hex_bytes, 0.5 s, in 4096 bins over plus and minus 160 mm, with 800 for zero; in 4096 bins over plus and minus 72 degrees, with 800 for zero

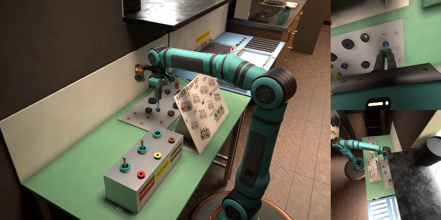R -16 702 1199, 0 100 0, -49 0 -87, 9. Base. Camera 1666, 2 54 84, 100 -3 0

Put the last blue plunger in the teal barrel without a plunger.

AA3C9C5B5800800800FFF800800800
